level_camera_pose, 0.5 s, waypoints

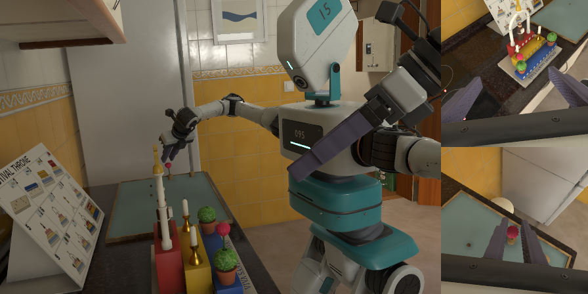R -244 350 1424, -43 70 58, 80 0 60, 25. L 125 139 510, -67 64 37, 48 0 88, 128. Base. Camera 450, -2 22 98, 100 8 0
R439587606457570558580500560025 L531535377433564537548500588128 B500500500

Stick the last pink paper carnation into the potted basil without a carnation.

R438593607457570558580500560025
